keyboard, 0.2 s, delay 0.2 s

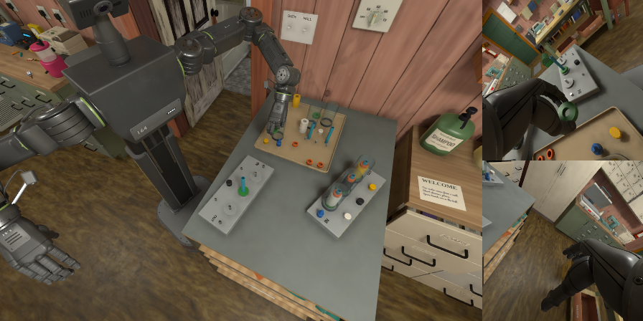R -402 477 111, 0 100 0, 75 0 -67, 81, tips 13 -10 103, 18 89 104, 3 90 105, -11 90 102, -24 88 86. L 101 638 607, 1 100 1, 37 -1 93, 32, tips 13 -15 104, 20 -60 105, 6 -61 105, -9 -35 47, -18 -35 43. Base. Camera 1651, -3 81 58, 100 4 0

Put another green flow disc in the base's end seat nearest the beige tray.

L> a20 f8 s42 x15
